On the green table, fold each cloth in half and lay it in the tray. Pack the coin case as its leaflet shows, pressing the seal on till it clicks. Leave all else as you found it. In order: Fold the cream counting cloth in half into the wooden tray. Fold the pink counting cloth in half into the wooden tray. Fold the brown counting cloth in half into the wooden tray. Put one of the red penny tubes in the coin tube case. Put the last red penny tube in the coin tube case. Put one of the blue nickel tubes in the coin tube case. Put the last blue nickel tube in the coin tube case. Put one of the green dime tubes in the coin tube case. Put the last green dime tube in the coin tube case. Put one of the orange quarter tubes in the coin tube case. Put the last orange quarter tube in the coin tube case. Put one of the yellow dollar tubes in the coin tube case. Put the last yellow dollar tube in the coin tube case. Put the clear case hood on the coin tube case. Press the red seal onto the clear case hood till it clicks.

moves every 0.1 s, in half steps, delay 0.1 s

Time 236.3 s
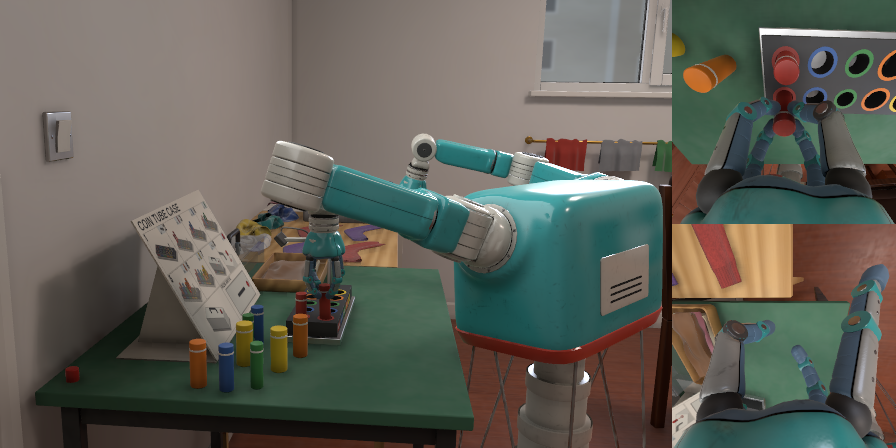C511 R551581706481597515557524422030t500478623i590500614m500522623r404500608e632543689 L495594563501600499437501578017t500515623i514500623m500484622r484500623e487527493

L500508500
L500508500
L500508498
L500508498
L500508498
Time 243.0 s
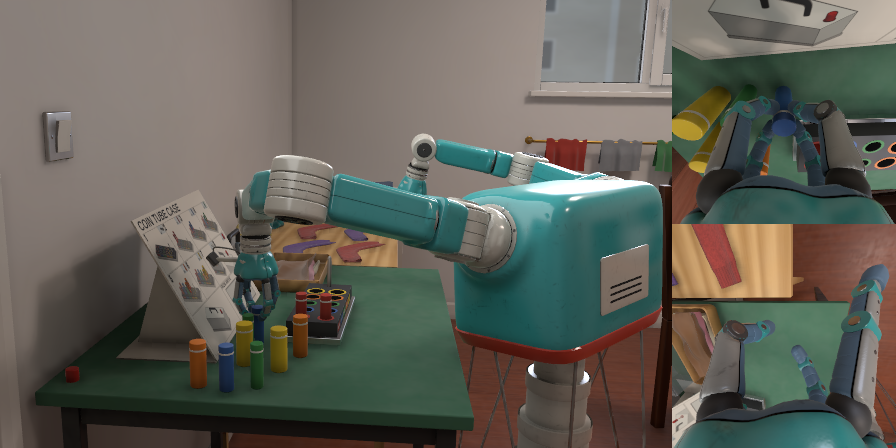C511 R551581706481597515557524422030t500478623i590500614m500522623r404500608e632543689 L462602554500600501441500581020t500515623i516500623m500482623r482500623e487531488

hold
hold
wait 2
L502476498
L502456500
L504438504
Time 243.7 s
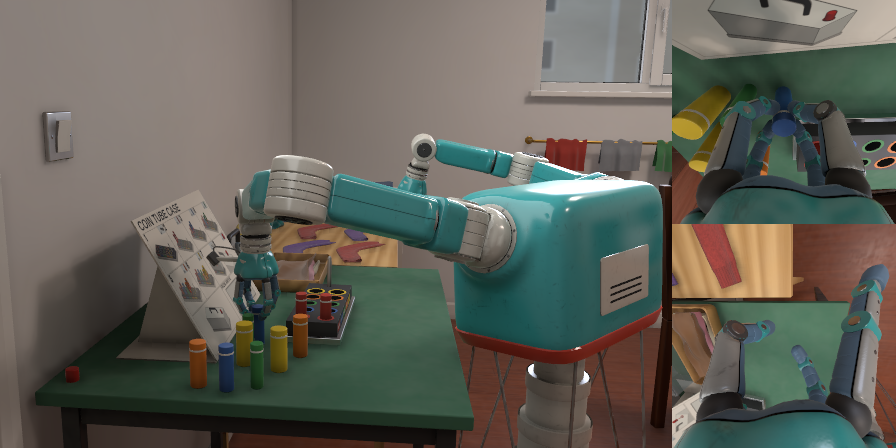C511 R551581706481597515557524422030t500478623i590500614m500522623r404500608e632543689 L463601554500600501441500581019t500515623i515500623m500483622r483500622e488531488

L508430510498498500500e504482504
L516434528
L526448546500498500500
L536466560500496500500
L543476566
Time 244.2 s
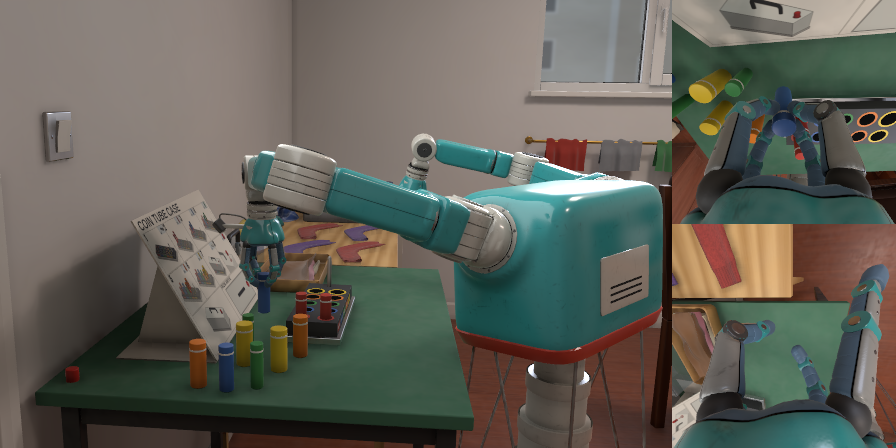C511 R551581706481597515557524422030t500478623i590500614m500522623r404500608e632543689 L465586559500600500441500580019t500515623i515500623m500483622r483500622e487527491

L550486560500498500500
L558492550500496500500
L562500533
L560508522500498500500
L538522508
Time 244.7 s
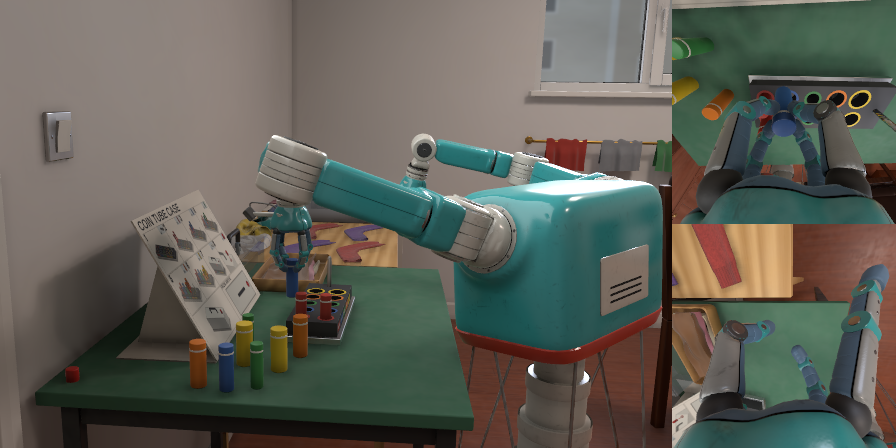C511 R551581706481597515557524422030t500478623i590500614m500522623r404500608e632543689 L478583574500600500438500578019t500515623i515500623m500483622r483500622e484525503

L512534502e498500506
L500524498e498502502
Le500500500
L502496498
L502496498
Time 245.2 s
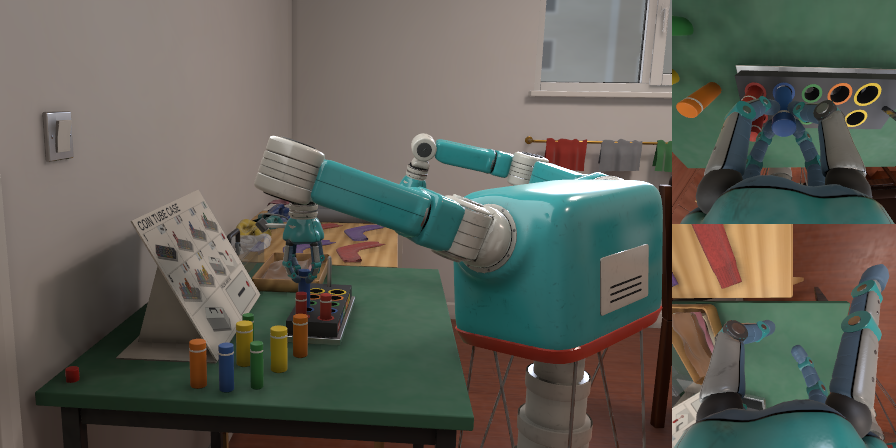C511 R551581706481597515557524422030t500478623i590500614m500522623r404500608e632543689 L484589576500600500438500578019t500515623i515500623m500483622r483500622e483525505

hold
L506498498
L510500498
L510502498
L506502498
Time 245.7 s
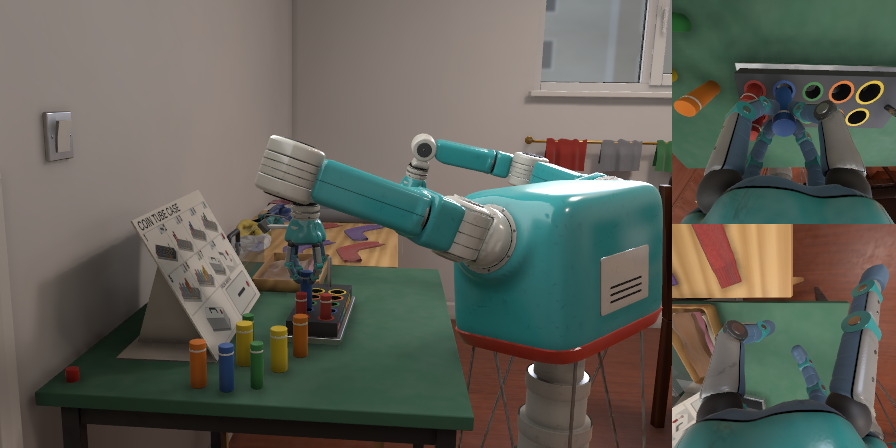C511 R551581706481597515557524422030t500478623i590500614m500522623r404500608e632543689 L485590576500600500438500578019t500515623i515500623m500483622r483500622e483525505

L502504498i478501488r521501488
L500504498i478501488r521501488
L500504498i478501488r521501488
L502508498i478501487r521501488
L502496498i478501487r521501488
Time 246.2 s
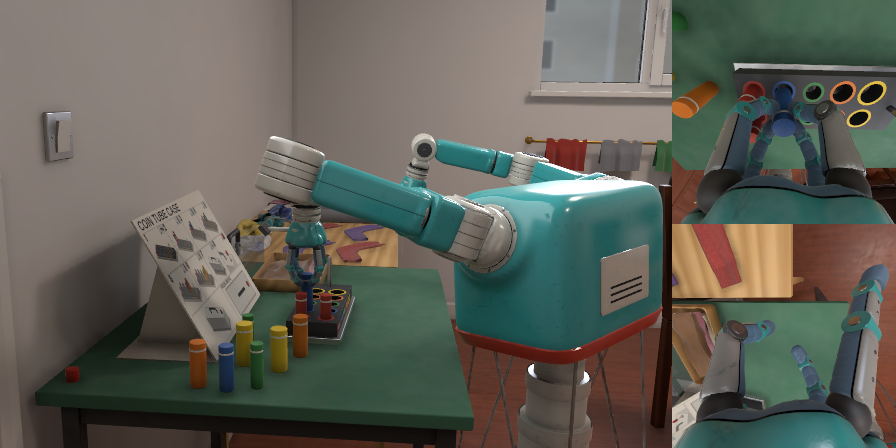C511 R551581706481597515557524422030t500478623i590500614m500522623r404500608e632543689 L485591576500600500438500578019t500515623i515500623m500483622r483500622e483526505

Li478501487r521501488
Li478501487r521501488
Li478501487r521501488
Li478501487r521501488
Li478502487r521502488
Li478502487r521502488
L500494500i478502487r521502488
L498492500i478502487r521502488
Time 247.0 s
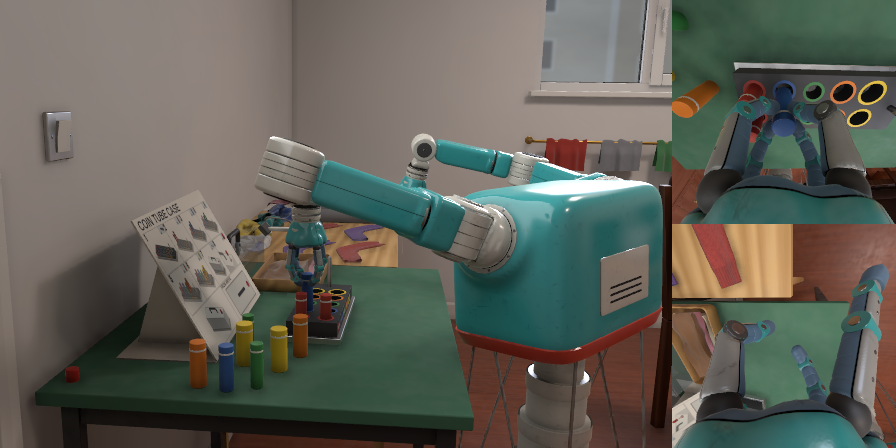C511 R551581706481597515557524422030t500478623i590500614m500522623r404500608e632543689 L486591576500600500438500578019t500515623i515500623m500483622r483500622e483526505

L496492500i478502487r521502488
L496494500i478502487r521502488
L498498500i478502487r521502488
L502502500i478502487r521502488
L502504498i478502487r521502488
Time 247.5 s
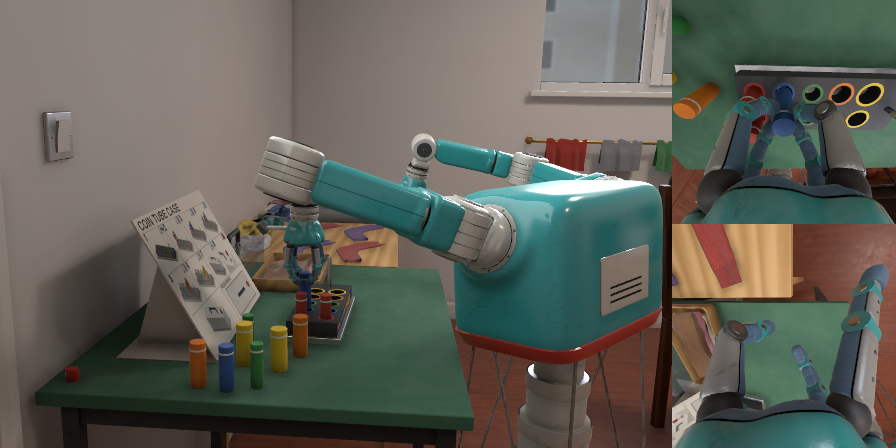C511 R551581706481597515557524422030t500478623i590500614m500522623r404500608e632543689 L485590576500600500438500578019t500515623i515500623m500483622r483500622e483526505

L502504498i478502487r521502488
L502506498i478502487r521502488
L502506500i478502487r521502488
L500506500i478502487r521502488
L500508500i478502487r521502488
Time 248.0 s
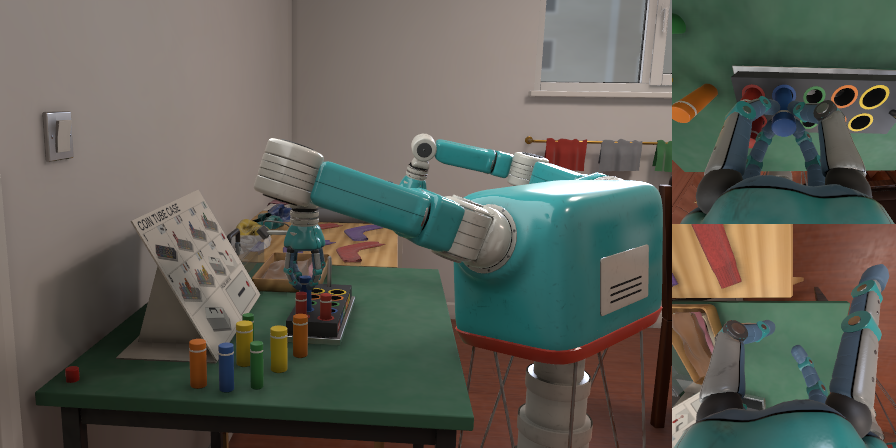C511 R551581706481597515557524422030t500478623i590500614m500522623r404500608e632543689 L485593576500600500438500578019t500515623i515500623m500483622r483500622e482526505

L502508498i478502487r521502489
L502508498i478502487r521502489
L502506498i478502487r521502488
L502506500i478502487r521502488
L502508500i478502487r521502488
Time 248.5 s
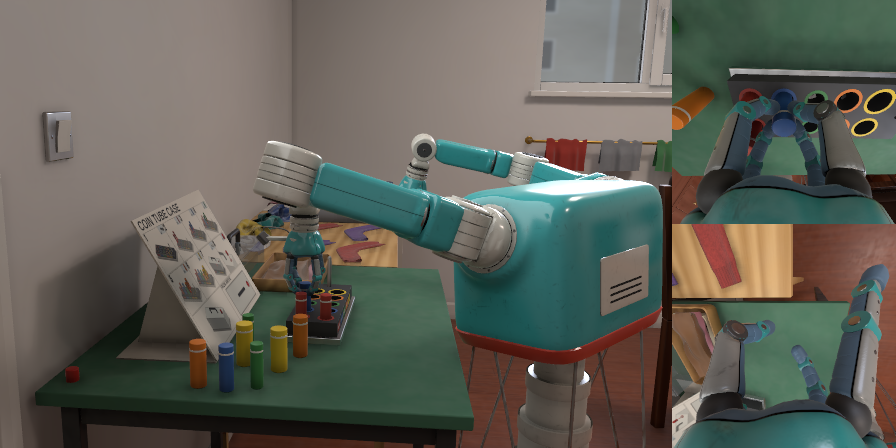C511 R551581706481597515557524422030t500478623i590500614m500522623r404500608e632543689 L485596576500600500438500578019t500515623i515500623m500483622r483500622e482527506

L500508498i478502487r521502488
L500508498i478502487r521502488
L502506498i478502487r521502488
L502496498i478502487r521502488
Li478503487r521503488
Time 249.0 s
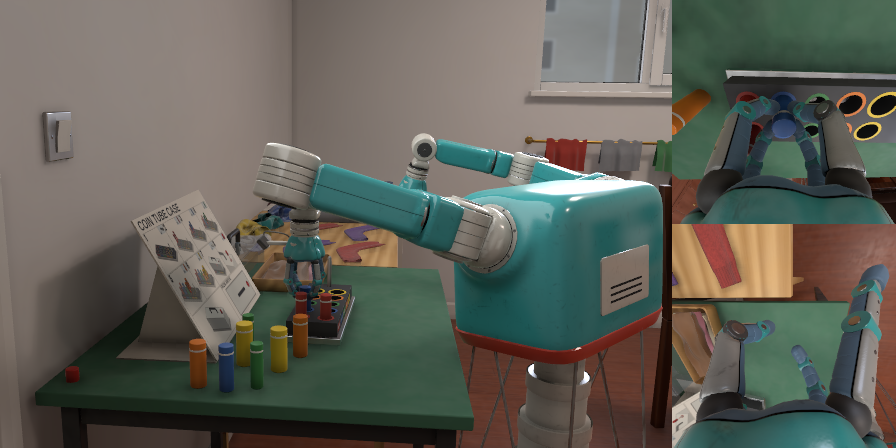C511 R551581706481597515557524422030t500478623i590500614m500522623r404500608e632543689 L485598576500600500438500578019t500515623i515500623m500483622r483500622e482528506

Li478503487r521503488
Li478503487r521503488
Li478503487r521503488
Li478503487r521503488
Lt500488494i483502491m500515493r516502492
Lt500496498i494501498m500505498r506501498
Lt500501500i501500500m500499500r499500500
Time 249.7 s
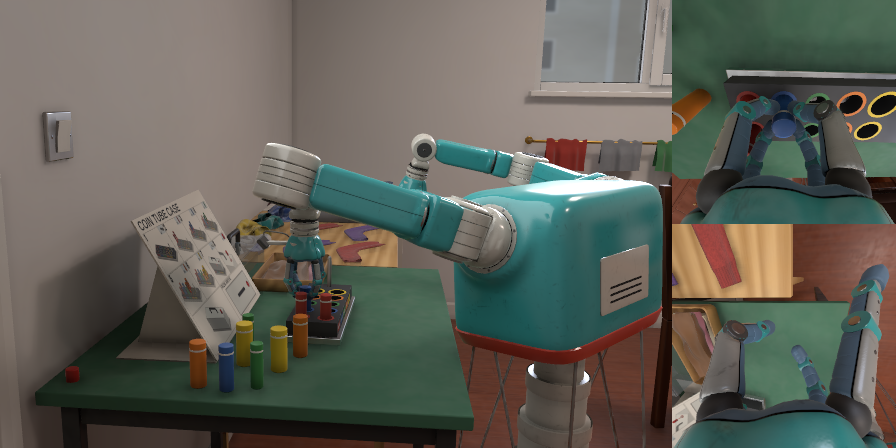C511 R551581706481597515557524422030t500478623i590500614m500522623r404500608e632543689 L485598576500600500438500578019t500515623i515500623m500482622r483500622e482528506

Lt500502500i502500500m500498500r498500500
Lt500503500i503500500m500497500r497500500
Lt500504500i504500500m500497500r496500500
Lt500507500i507500500m500493500r493500500
Lt500506500m500495500r496500500
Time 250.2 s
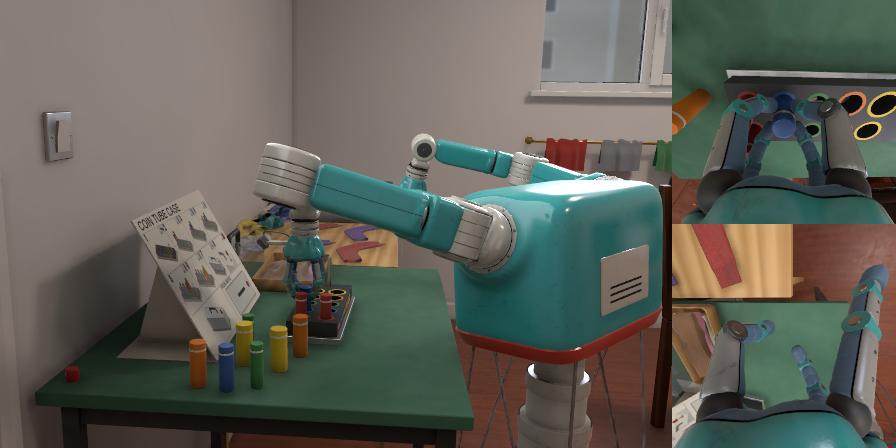C511 R551581706481597515557524422030t500478623i590500614m500522623r404500608e632543689 L485598576500600500438500578028t500520623i520500623m500478623r479500623e482528506

Lm500498500
Lt500502500
hold
Li501500500
Lm500500501
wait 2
L502474498t500501500m500499500r499500500
L500452496
